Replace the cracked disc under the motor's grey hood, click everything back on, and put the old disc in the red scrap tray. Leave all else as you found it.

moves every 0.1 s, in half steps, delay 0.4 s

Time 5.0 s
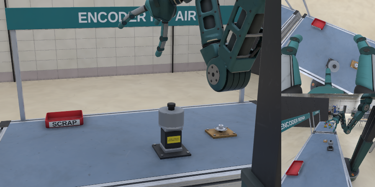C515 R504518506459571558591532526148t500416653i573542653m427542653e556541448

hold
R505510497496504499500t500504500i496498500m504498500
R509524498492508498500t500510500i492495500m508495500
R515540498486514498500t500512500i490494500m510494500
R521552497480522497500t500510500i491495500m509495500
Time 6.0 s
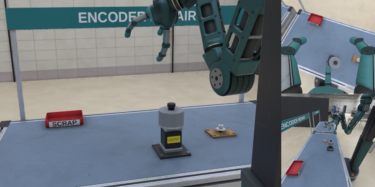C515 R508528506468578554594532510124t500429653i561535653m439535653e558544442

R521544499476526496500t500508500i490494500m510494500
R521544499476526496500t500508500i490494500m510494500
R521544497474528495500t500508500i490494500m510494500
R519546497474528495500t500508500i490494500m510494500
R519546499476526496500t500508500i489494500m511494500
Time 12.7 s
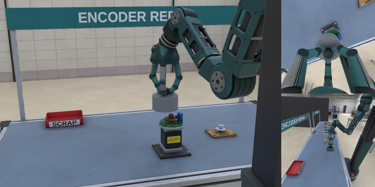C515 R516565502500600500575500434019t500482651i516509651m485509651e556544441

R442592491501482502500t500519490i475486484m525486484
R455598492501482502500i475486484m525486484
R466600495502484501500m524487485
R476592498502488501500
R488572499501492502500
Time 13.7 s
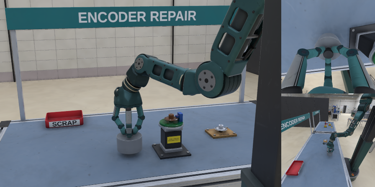C515 R488602497500600500590500456019t500482651i516509651m485509651e548542440

Rt500499500i501500500m499500500
Rt500499499i501501499m499501499
Rt500499499i501501499m499501499
Rt500495500i505503500m494503500
Rt500493501i507504501m493504501
Ri507504501m492505501
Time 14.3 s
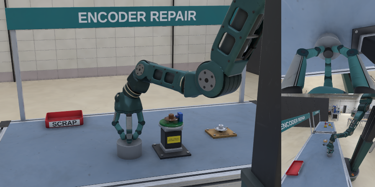C515 R488605497499600500590501456024t500479652i518510652m483510652e547542440

Ri506503501
hold
R500500500i503502501
R500498500
R500496500m500500501
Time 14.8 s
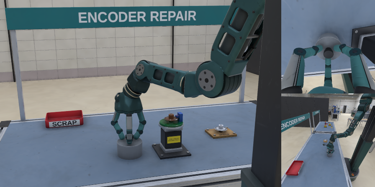C515 R488605497499600500590501456039t500473652i524514652m476514652e548542440

R500496500t500498500i502501500
Ri499500500
R500498500
Rm500500499
hold
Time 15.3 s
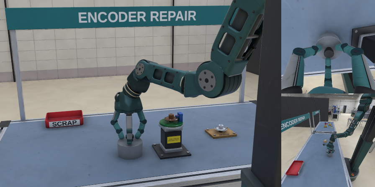C515 R488604497499600500590500456044t500472652i528516653m474515653e548542440

hold
R500488500
R502474501
R506458502500502500500
R514446502500506500500t500503500i497498500m502499500
R536432505500510500500t500505500i495497500m504498500
R558426509500516500500
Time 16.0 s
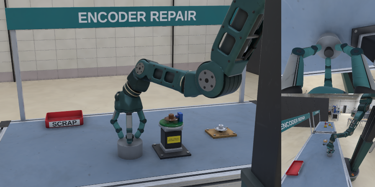C515 R488602497499600500590501456044t500470652i527515653m474515652e548542440

R574430511500520500500t500504500i496498500m504498500
R583436514499522498500t500503499i495497498m504498499
R591446516499522498500t500510496i487493494m512493495
R591456516499520498500t500500501i500500501m501500500
R581476513498516499500i503502502
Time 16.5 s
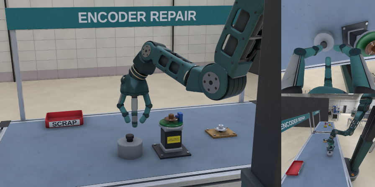C515 R495588498499600500587501450036t500474652i523513653m477513652e551544438

R567494512500512500500t500495502m495503503
R545514508501508498500
R524524504501506498500
R510524503
R502518501
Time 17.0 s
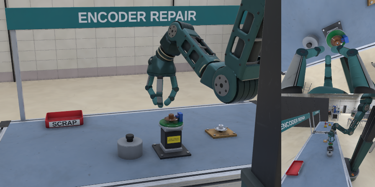C515 R519575502499600500575501434027t500477653i519511652m481511651e560546436

hold
hold
R500500500
hold
hold
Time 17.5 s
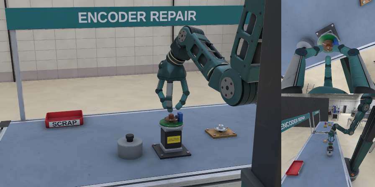C515 R524580503499600500573501432030t500476652i520512653m480512653e561546434

R508502502500502500500
R517504505500504500500
R530510506500506500500
R535514507498508499500
R526518505498506499500
R514520504501504498500t500503500i497499500m503498500
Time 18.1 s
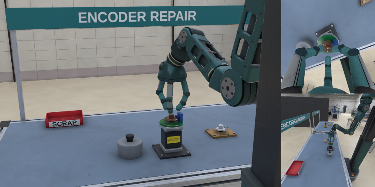C515 R526581503499600500572501431030t500476652i520512653m480512653e562547434

R504518501t500505500i496497500m505497500
R500514500t500505500
R500508500t500505500i495497500m505497500
R500504500t500505500i495497500m505497500
Rt500505500i495497500m505497500
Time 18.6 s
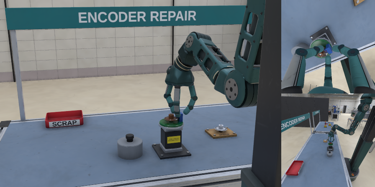C515 R531585505500600500569500428026t500479652i518511653m482511653e564547432

Rt500505498i492496496m508495496
Rt500518489i476486483m524486483
Rt500530479i463479466m537479466
Rt500535473i458476456m541476456
Rt500533475m540477458
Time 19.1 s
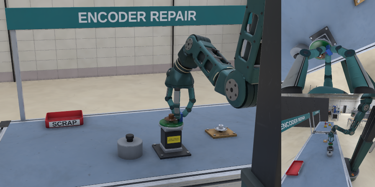C515 R531586505500600500569500428016t500484653i514508653m486508654e564547432

Rt500528481i462478464m535480467
Rt500522486i466480471m530483475
R502496501m531483475
R502492501m531483475
R502484501t500524484i464479468m533482472
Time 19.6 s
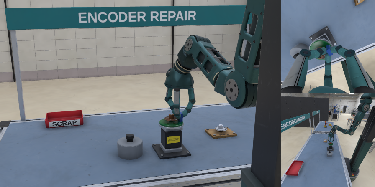C515 R531586504500600500569500428011t500487650i513508652m489507651e564547432

R502476501t500528482i461478463m536480467
R502470501t500531478i458476456m539478461
R502468499t500532477i457475454m540478459
R501478498t500530479i458476458m539479463
R498486499t500525484i463479466m534482471
Rt500522487i466480470m531484475
Rm531484475
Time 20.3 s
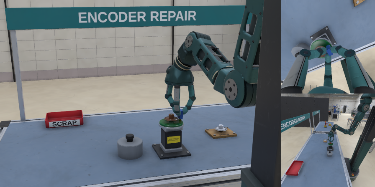C515 R531582505500600500569500428010t500488650i513508652m489506651e563547433

Rm531484475
R504500499t500521488i468482474m529485478
R512498501t500518490i471484478m526488482
R524500504t500515491i473485480m524489484
R545512508t501514493i475486482m522490486
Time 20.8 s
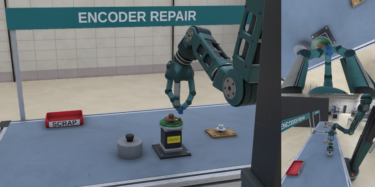C515 R531580505500600500569500428011t500487650i513508652m489506651e563547434

R565530511t501513493i476487483m521491487
R576550510499500502500t501512494i477487484m520492488
R576566510m519493488
R570578510t501511494m519493489
R562586508t501512494i476487484m520493488
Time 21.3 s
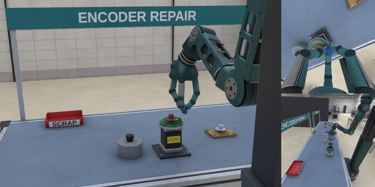C515 R538581506500600500569500428012t500487651i514508652m489507651e566547433

R548586507t501514492i474486481m522491486
R534580505t501516491i472484479m524490484
R520562503t501517491i471484478m525490483
R510544501t501516491i472484479m525490483
R504528501t501516491m525490483
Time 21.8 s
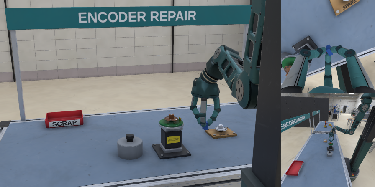C515 R556600508499600499569500428012t500486651i514508652m488507652e570548430

R500518500t501510495i480489488m517494491
R498510499t500504498i493496496m506498497
Rt500499500i501500500m499500500
Rt500499500
Rt500498500i501501500m499501500
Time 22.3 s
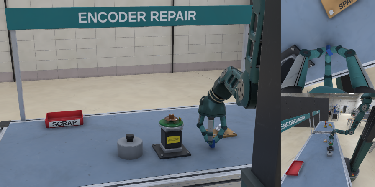C515 R560613509500600500569500428012t500487651i514508652m488507651e570548431

Rt500498500i501501500m498501500
Rt500494501i504502500m494503500
Rt500492501i505503500m493504500
Rt500493501i503502500
Rt500497501m497501501
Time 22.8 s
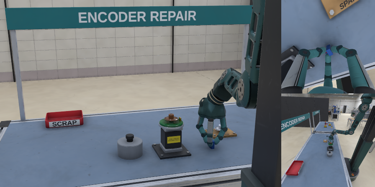C515 R560614509500600500569500428017t500484651i516509653m486508652e570548431

hold
hold
R500488500
R500474500
R496454499
R488438499
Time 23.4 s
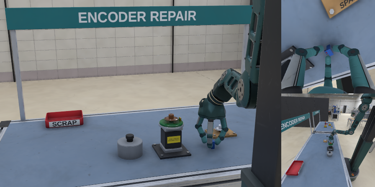C515 R560614509500600500569500428030t500476653i520512653m479512653e570548431

R472424497500498500500
R454416494500496500500
R437418489498496499500
R426424489498496499500
R419434487500496500500
